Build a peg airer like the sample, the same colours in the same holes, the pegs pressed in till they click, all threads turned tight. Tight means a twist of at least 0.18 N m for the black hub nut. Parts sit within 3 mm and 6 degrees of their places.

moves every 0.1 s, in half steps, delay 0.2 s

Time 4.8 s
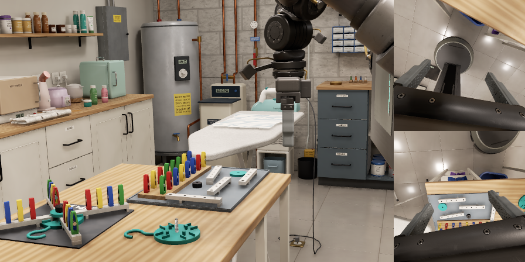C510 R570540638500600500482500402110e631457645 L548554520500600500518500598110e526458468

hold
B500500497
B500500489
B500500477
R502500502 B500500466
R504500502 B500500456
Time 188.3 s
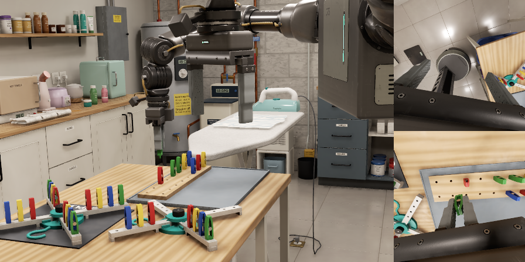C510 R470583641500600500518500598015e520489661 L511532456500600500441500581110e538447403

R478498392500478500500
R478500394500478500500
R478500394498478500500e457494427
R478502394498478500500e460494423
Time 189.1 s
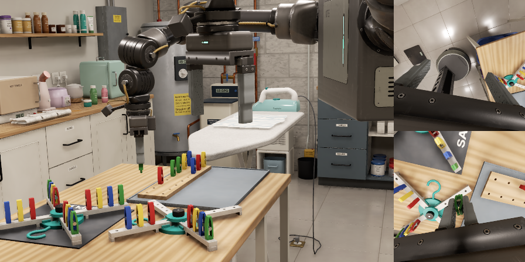C510 R461583598500600500487500599015e504489634 L511532456500600500441500581110e539447403

R478510392500478500500
R478516394500478500500
R480524396500478502500
R481538402500478502500
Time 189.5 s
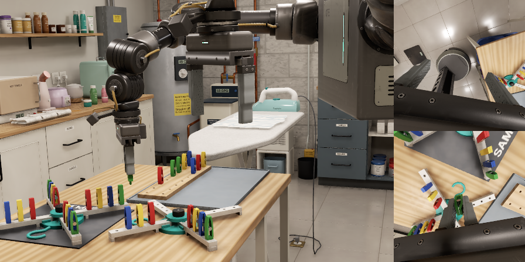C510 R456585573500600500469500595015e497492608 L511532456500600500441500581110e539447403

R482548414500480502500
R488558443500488500500
R494560473500494500500
R496538494
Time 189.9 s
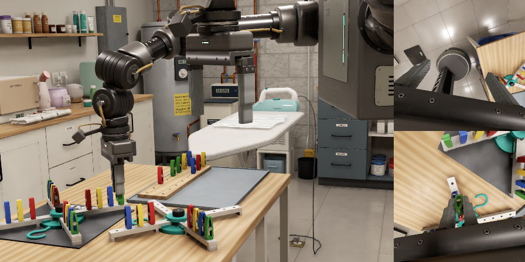C510 R452594553500600500455500589015e497501586 L511532456500600500441500581110e539447403

R498514500
hold
hold
R500510502
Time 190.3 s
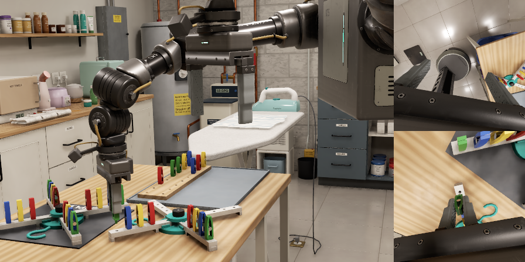C510 R451601551500600500454500589015e498505582 L511532456500600500441500581110e539447403

R498524502
R500528502
R500522500
R500520500
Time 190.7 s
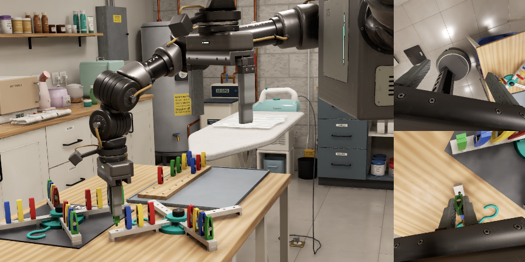C510 R451604551500600500454500589015e499508581 L511532456500600500441500581110e539447403

R500520500
R500526500
R500530500
hold
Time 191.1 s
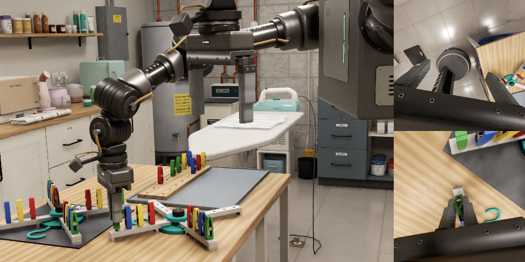C510 R451607551500600500454500589015e500510579 L511532456500600500441500581110e539447403

hold
hold
R500510500
R500502500500500500513
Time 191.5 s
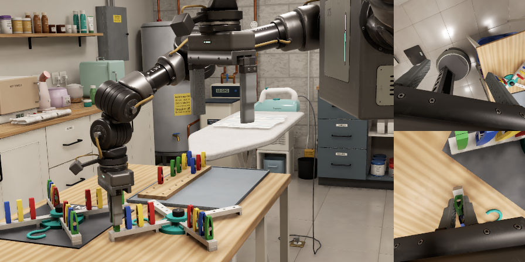C510 R451608551500600500454500589015e500511579 L512532456500600500441500581110e539447403

R500500500
hold
R502496502
R502492502
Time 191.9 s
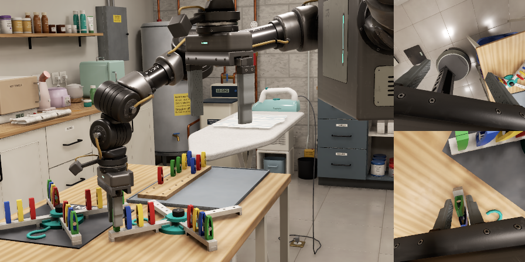C510 R451608551500600500454500589028e500511580 L511532456500600500441500581110e539447403

R502472500
R500446502
R501422512500504500500
R508412527500508498503
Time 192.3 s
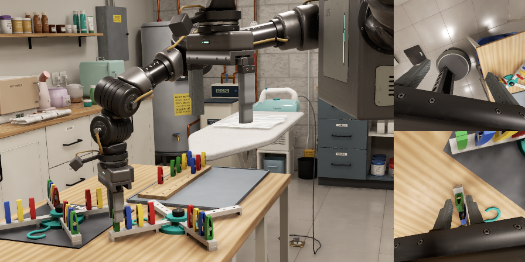C510 R451602551499600500454500589028e498506583 L511532456500600500441500581110e539447403

R516428557500514498500
R522454588500518500500
R522478606498520500500
R524494610498522498500e512484613
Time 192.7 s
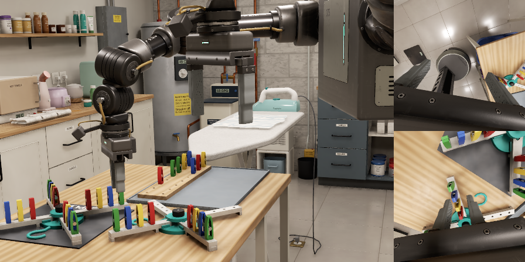C510 R454587563499600501463499593031e496494601 L511532456500600500441500581110e539447403

R524502610500522498500
R526500608500520500500
R526500608500520500500
R526500608500522498500
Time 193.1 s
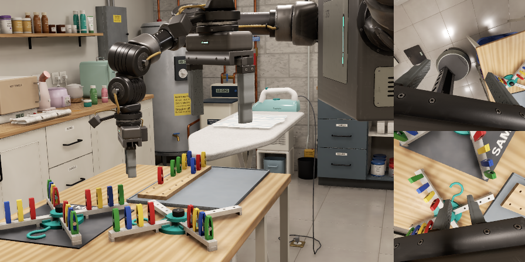C510 R459586586499600500478500597031e500492624 L511532456500600500441500581110e539448403

R524500608500522498500
R524500612500522500500
R526502608500520500500
R526500610500520500500e547496572
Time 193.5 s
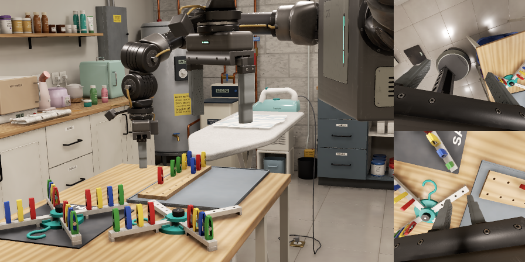C510 R464586609500600500494500600031e508492644 L511532456500600500441500581110e539448403

R524500610500522500500e547492568
R524502610500522500500
R526506608500520500500
R526508610502520500500
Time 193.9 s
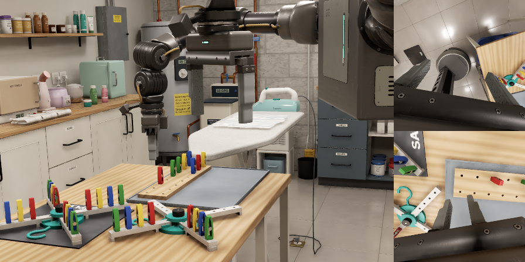C510 R469586630499600499507501600031e516491656 L511532456500600500441500581110e539447403

R524508608502522500500
R524510608500522500500
R524516606500520500500
R525522602500520500500
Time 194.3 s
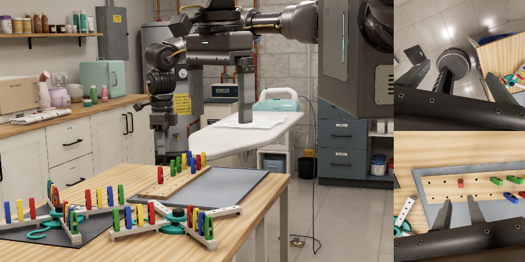C510 R475588656499600500525500597031e529493669 L511532456500600500441500581110e538447403

R520534584500516500500
R512538559500510500500
R506526531502504500500
hold
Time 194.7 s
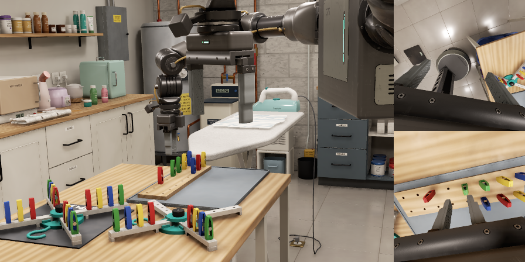C510 R479595674500600499536501593031e533497673 L511532457500600500441500581110e538447403

hold
hold
hold
hold
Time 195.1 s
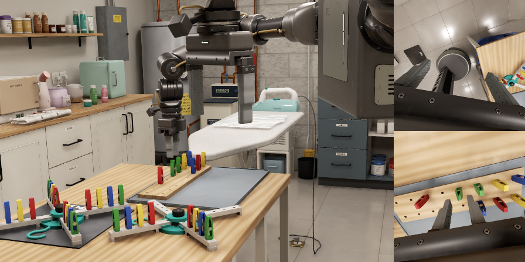C510 R479596675500600500536500593031e534498673 L511532456500600500441500581110e538447403

R498512500
R500524498
R500530498
R500530500
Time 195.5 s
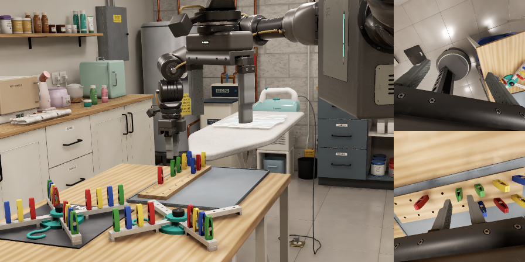C510 R479599675500600500536500593031e533499673 L511532456500600500441500581110e538447403

R500532500
R500530500
R500524500
R500518500
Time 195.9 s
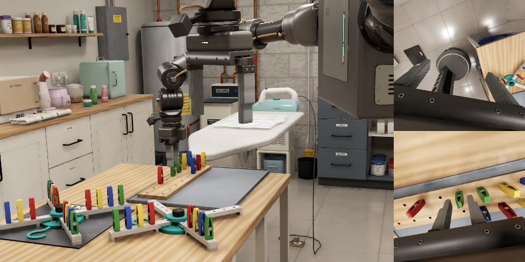C510 R479605675500600500536500593031e532503671 L511532456500600500441500581110e538447403

R500510500
hold
hold
R502500500500500500469
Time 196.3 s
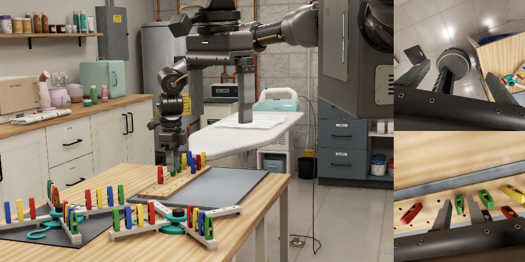C510 R479608675500600500536500593031e531505670 L511532456500600500441500581110e538447403

hold
R500500500
hold
hold
hold
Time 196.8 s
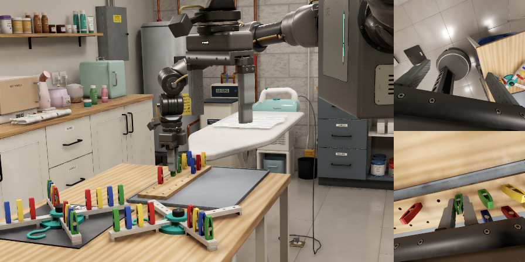C510 R479608675500600500536500593015e531505671 L511532456500600500441500581110e538447403

R500476500
R504454494e507462513
R519452465500492500500e519458519
R535464432500484498500
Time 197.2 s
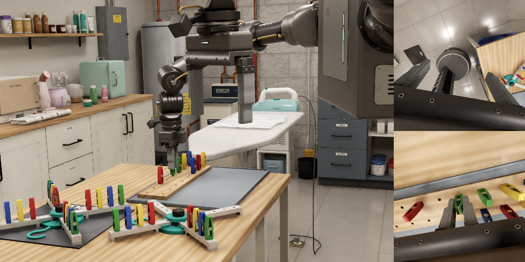C510 R479605675499600500536500593015e531504671 L511532456500600500441500581110e538447403

R544476413500478498500
R549486403498474498500
R549492401498472500500
R551496399498472500500
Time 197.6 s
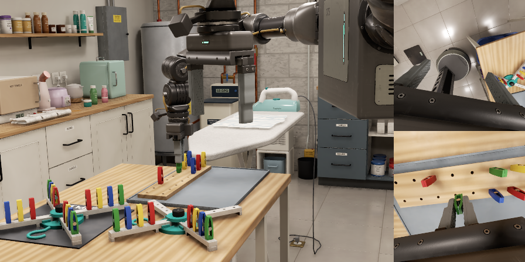C510 R488598658500600500522500598015e537496676 L511532456500600500441500581110e538447403

R551498399500472500500
R551498399500472498500e477498484
R551500399500472498500e466496475
R551500399498472498500
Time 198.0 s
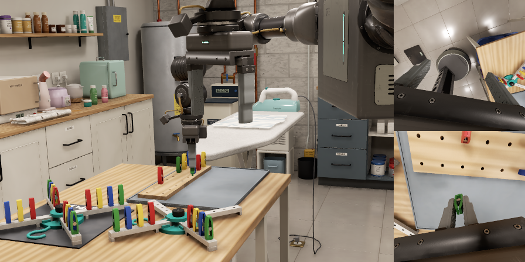C510 R499597637499600501501499600015e535496674 L511532456500600500441500581110e539447403

R551500399498472498500
R551500399500472500500
R551502401500472500500
R549502401500472500500
